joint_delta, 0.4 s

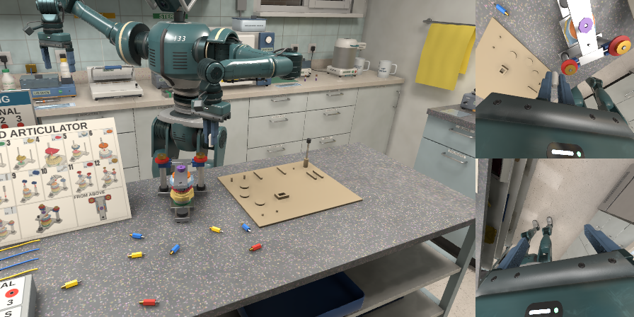R joints -23 123 37 114 -58 86 -140, 375 -300 341, 0 0 -100, 0 -100 0, 110. L joints 92 69 -90 102 -88 92 26, 437 360 202, -2 -1 -100, -13 -99 1, 13. Torso joints 503. Base. Camera 1299 813 600, -83 -35 -43, -40 92 3

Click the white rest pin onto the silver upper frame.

R499500500501500499501500 L519359492411513502623487
